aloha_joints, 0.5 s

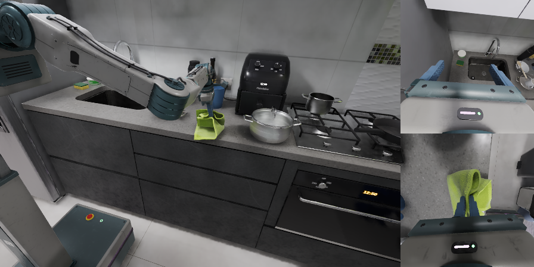R joints -1 67 93 55 -84 88, 474 -664 1005, 11 -20 -97, -99 -10 -9, 9. L joints 33 137 125 118 -47 33, 427 390 1566, 82 0 -58, 0 -100 0, 110. Torso joints 874. Camera -368 -835 1411, 82 22 -52, 28 -96 3
[0.584, 2.387, 2.183, 2.064, -0.814, 0.573, 1.00, -0.011, 1.172, 1.616, 0.963, -1.474, 1.533, 0.08, 0.874]

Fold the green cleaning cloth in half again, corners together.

[0.584, 2.386, 2.183, 2.063, -0.815, 0.574, 1.00, 0.008, 1.161, 1.614, 0.950, -1.495, 1.527, 0.05, 0.874]
